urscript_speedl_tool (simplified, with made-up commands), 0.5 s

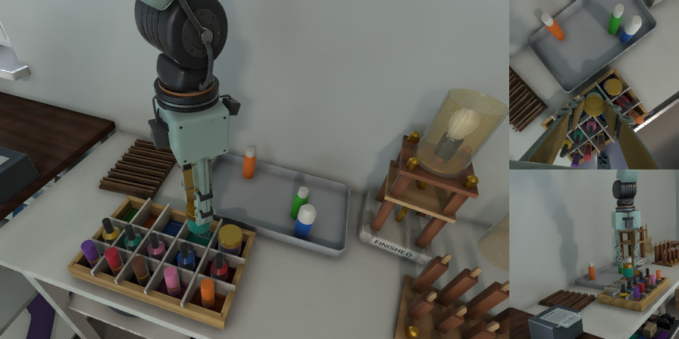R -76 449 387, 1 100 2, 48 1 -88, 50. Base. Camera 589, 6 67 74, 100 -9 0

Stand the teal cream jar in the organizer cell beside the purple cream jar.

speedl(in_tool([-0.004, 0.003, 0.008, 0.00, -0.01, 0.00]), a=5)
rq_move(197)
set_base([0.000, 0.000, 0.000])
